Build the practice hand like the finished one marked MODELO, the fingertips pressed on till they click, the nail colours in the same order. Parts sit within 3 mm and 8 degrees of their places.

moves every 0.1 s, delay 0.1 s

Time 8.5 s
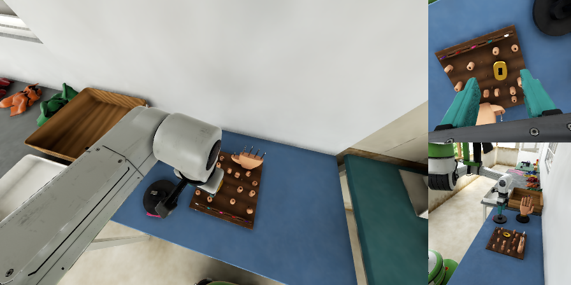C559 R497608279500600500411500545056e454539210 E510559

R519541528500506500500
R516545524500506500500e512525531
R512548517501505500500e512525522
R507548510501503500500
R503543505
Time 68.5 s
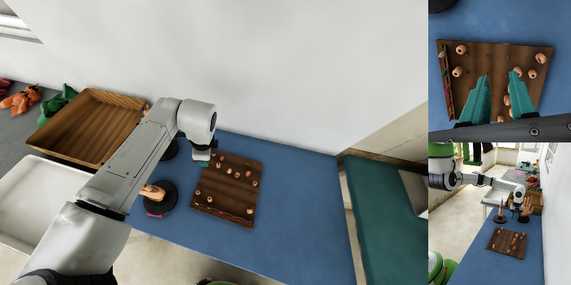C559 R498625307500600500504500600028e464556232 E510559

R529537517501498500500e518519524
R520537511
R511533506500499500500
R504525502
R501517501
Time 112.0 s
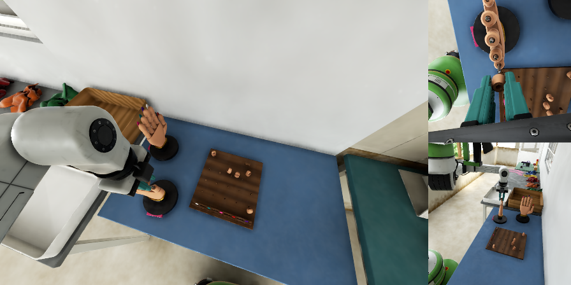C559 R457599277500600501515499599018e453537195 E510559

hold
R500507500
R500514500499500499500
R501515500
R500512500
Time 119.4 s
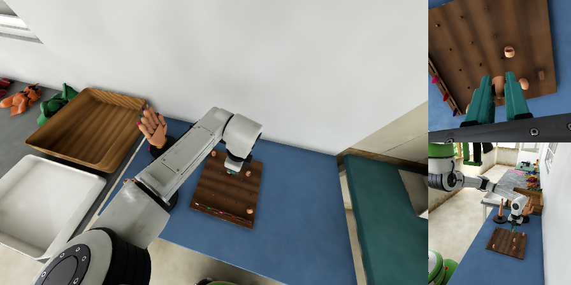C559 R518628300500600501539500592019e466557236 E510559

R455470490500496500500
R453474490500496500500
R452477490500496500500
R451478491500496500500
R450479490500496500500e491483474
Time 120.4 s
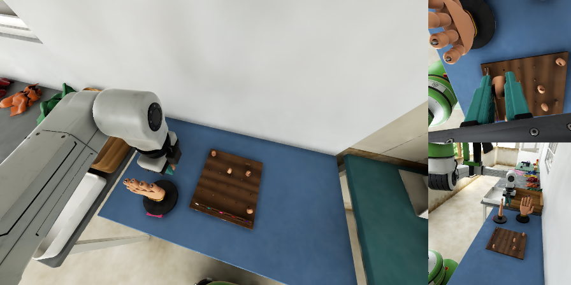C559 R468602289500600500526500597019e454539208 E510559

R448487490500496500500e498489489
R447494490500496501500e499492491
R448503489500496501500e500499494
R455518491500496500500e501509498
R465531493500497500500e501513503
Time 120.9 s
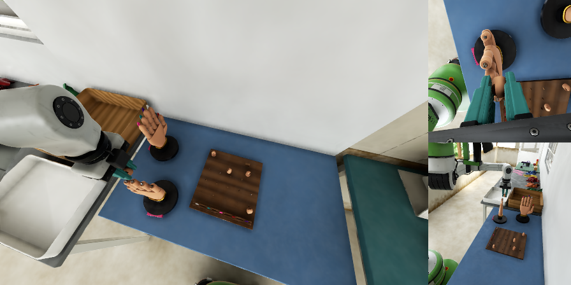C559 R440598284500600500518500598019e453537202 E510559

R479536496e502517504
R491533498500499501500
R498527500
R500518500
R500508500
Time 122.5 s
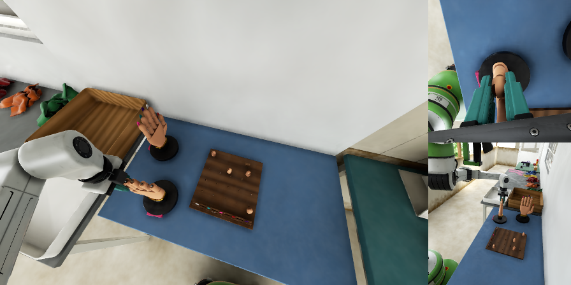C559 R430621281500600500515500599019e455548204 E510559

R500510500500501499500
R502511500
R502512500
hold
hold
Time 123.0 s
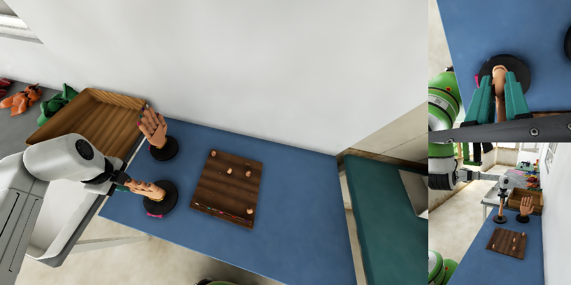C559 R429624282500600501516499599019e456550205 E510559

hold
R503505499
R504502499
R504499499
R504498499499500499510
R502499500500500499508
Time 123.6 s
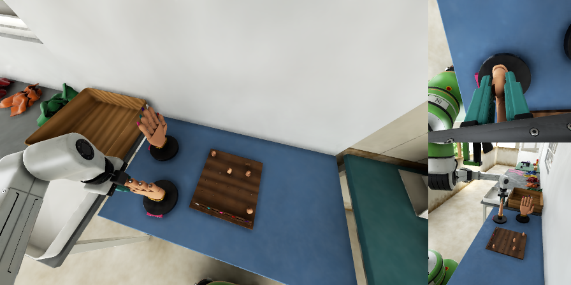C559 R430623281500600500516500599019e456550204 E510559

R501499500500500500500
hold
hold
R500500500
hold
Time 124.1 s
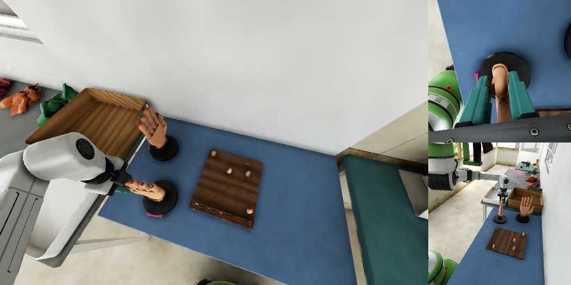C559 R430623281500600500516500599027e456550204 E510559

hold
hold
R500488500e498491498
R501475500e496484497
R502461499e495478495
R506454499500502500500e495474494
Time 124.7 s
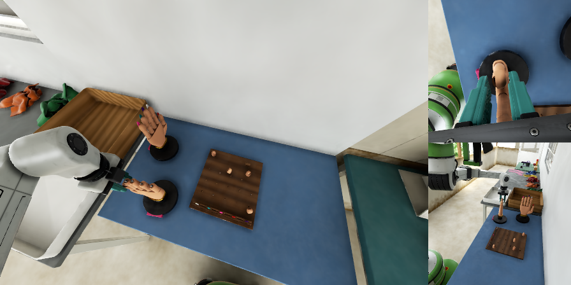C559 R430613281500600500516500599027e454544203 E510559

R515451497500505500500
R527455495500509500503
R541469494500514499500
R550485492500517499500
R555501492500518500500e500499489
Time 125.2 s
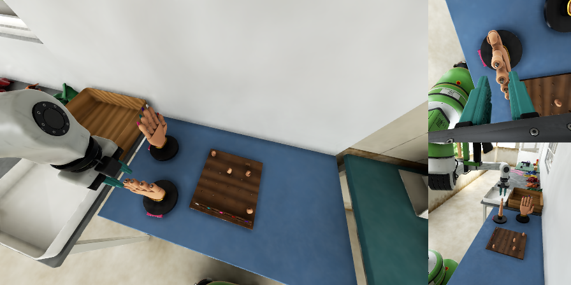C559 R447595279500600500534500594027e453535196 E510559

R555510491500519500500
R555517492499519499500
R553521493499518499500
R553523493500518500500
R552524494500518500500e502514509
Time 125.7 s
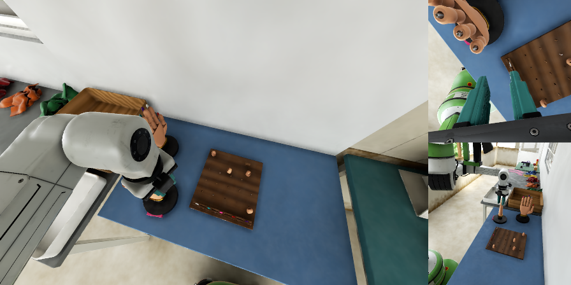C559 R475603275500600500563500577030e454540195 E510559

R551525495500518499500e502513513
R551526496500518499500
R551526497500518500500
R551525499500518500500
R551525500500518500500
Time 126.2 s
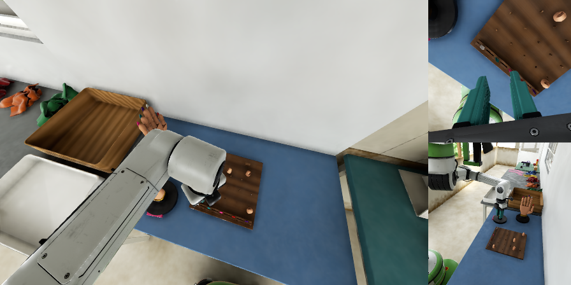C559 R502617273500600500585500552030e456549206 E510559

R551525500500517500500
R551525499500517500500
R550526496500516499500
R547527489500514499500
R541527482500512500500
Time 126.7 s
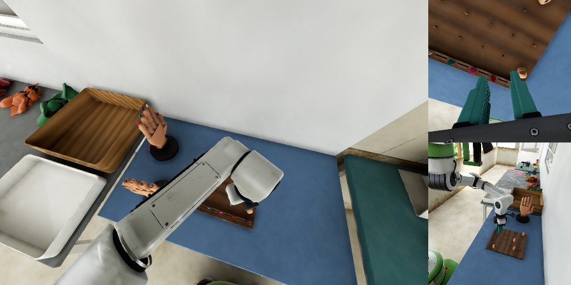C559 R528631272500600500597500525030e462560223 E510559

R530527482501509500500
R519527486501506500500
R509523492
R503517497
R499509500
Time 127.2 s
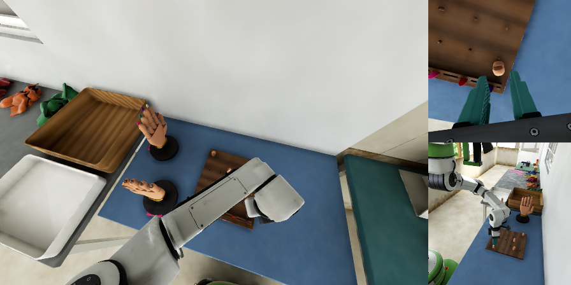C559 R537643266500600501599500516030e466567226 E510559

hold
R500500500
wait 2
R500509500499500500500
R499518500
R499521500
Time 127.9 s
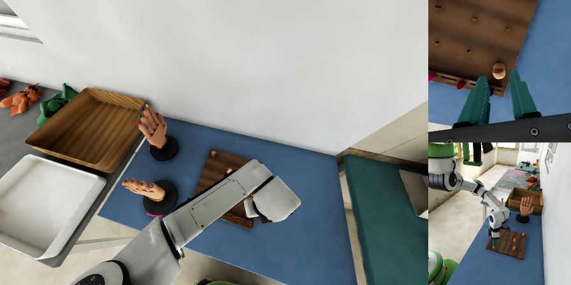C559 R537647266500600500599500516030e467569226 E510559

R500520500
R500518500
R500515500e504508497
R500508500e503506497
hold
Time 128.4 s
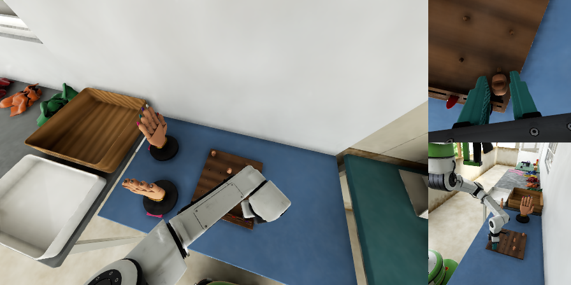C559 R537656266500600500599500516030e469572225 E510559

hold
R500499499500500500480
hold
R500500500
hold
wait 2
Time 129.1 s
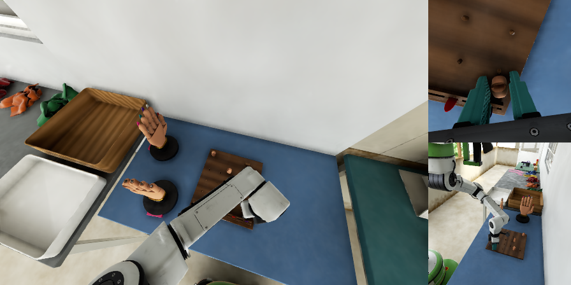C559 R537657266500600500599500516020e469573225 E510559

hold
hold
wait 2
R500489500
R499477500500499500500
R491466503500493500500
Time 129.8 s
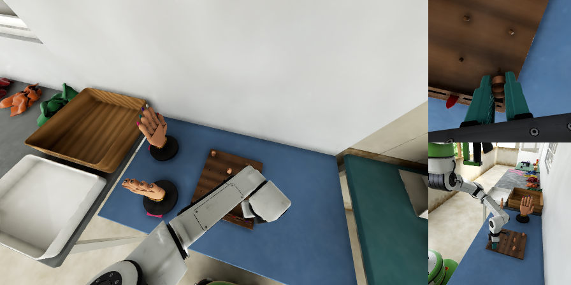C559 R537652266500600500599500516019e468571225 E510559

R482461506500485500500
R471461508500475500500e486486476
R462464508500468500500e487489468
R456467507500463500500
R454468507500460500500
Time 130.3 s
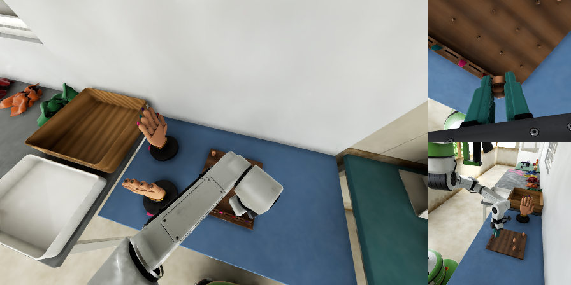C559 R523635269500600500585500553019e463565216 E510559

R453470506500459500500
R453470505500459500500
R453470505499459500500
R453470506499458500500
R453470506500458501500
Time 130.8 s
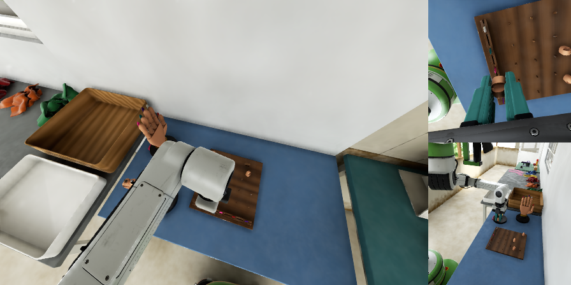C559 R496617272501600500518500598019e458559199 E510559

R454469506500459501500
R454469506500459500500
R453470507500459500500
R453470507500459501500
R454471507500459501500e493475501
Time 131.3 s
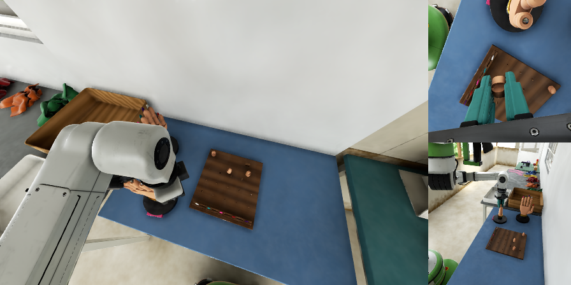C559 R474603275501600500452500587019e457555195 E510559

R454471507500459500500e492468503
R454473507500460500500e494474504
R459479507500464500500e496482506
R464486506500468501500e498490507
R473498504500476501500e500499505
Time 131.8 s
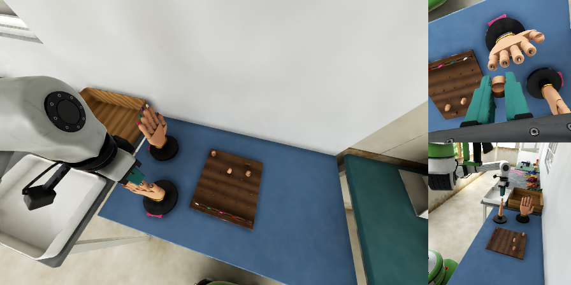C559 R451589279501600500406501535019e454543196 E510559

R482510502500484500500e501504503
R491516501500492500500
R497514501
R500509500
hold
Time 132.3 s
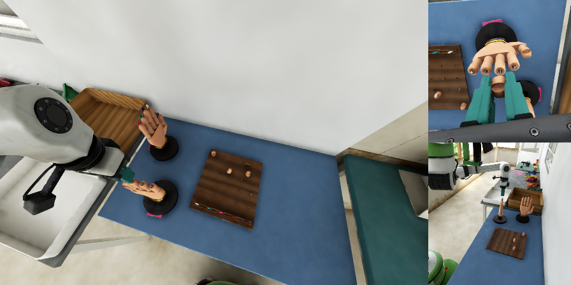C559 R444594280500600500401500515019e454545198 E510559

hold
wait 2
R500506500501500500500
R500512500
R500514500501499501500
R500511500
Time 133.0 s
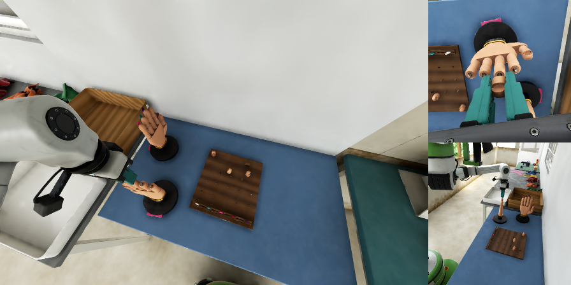C559 R444598280500600501401500515019e455547198 E510559

R500510499
R500509500
R501511500
R501513500
hold
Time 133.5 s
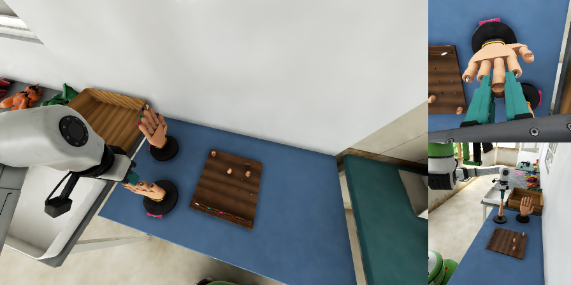C559 R444602280499600502401499514019e456550197 E510559

hold
hold
R501504500
R501501500500500500510
R500500500500500499508
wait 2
R501500500
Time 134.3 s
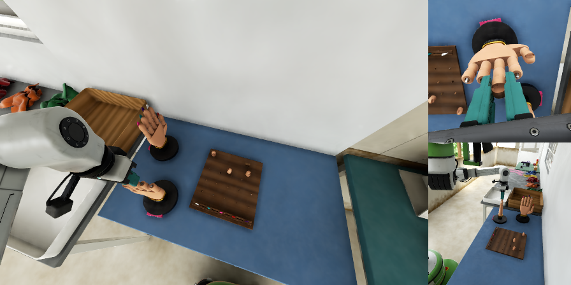C559 R444602280500600502401500514022e456550197 E510559

hold
hold
hold
R500489500
R500479500500501501500
R503472502500502501500e496483502
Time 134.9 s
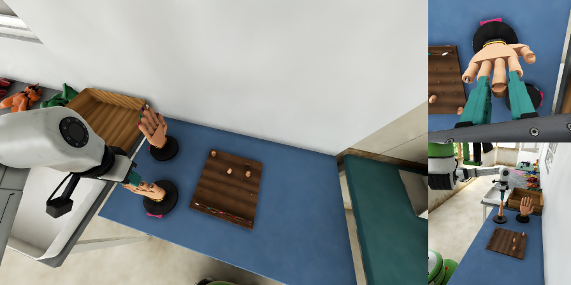C559 R444601280500600502401500514027e456549197 E510559

R507474505500504500503e496482506
R517485514500509500500
R528499523500515500500
R536512529499519500500
R537519530499521500500
